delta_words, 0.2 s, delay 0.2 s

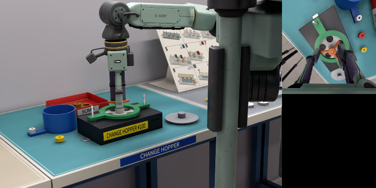R -77 380 1271, 0 100 0, -10 0 99, 51. Base. Camera 479, -1 28 96, 100 3 0

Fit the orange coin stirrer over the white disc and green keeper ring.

R right 1 down 7 near 1 tipaway 0 close 9
